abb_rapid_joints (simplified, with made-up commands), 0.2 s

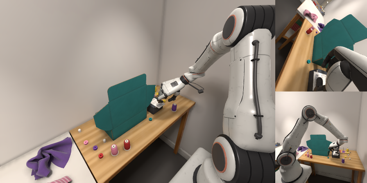R joints 49 29 106 -107 -75 45, 523 -277 139, 34 -5 -94, 36 93 8, 24, tips 23 35 154, 24 98 156, 9 62 105, -14 57 94, -31 56 84. Torso joints 562. Base. Camera 97 321 675, 66 -54 -53, -64 -77 -1
MoveAbsJ [48.7,29.0,105.8,-106.9,-74.6,44.9], v10, fine, tool0;
g_MoveTo 24.0;
Set_thumb [23.3,34.7,154.2];
Set_index [23.7,98.0,156.3];
Set_middle [8.9,61.9,105.5];
Set_ring [-14.2,57.2,93.9];
Set_little [-30.6,56.0,84.1];
Set_torso [562.4];
Set_base [0.0,0.0,0.0];

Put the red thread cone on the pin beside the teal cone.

MoveAbsJ [45.9,24.6,114.3,-105.5,-72.4,37.2], v300, fine, tool0;
g_MoveTo 23.7;
Set_index [23.7,98.0,156.2];
Set_middle [8.9,62.1,105.0];
Set_ring [-13.8,57.2,93.1];
Set_little [-29.8,56.0,83.5];
Set_base [0.0,0.1,0.0];
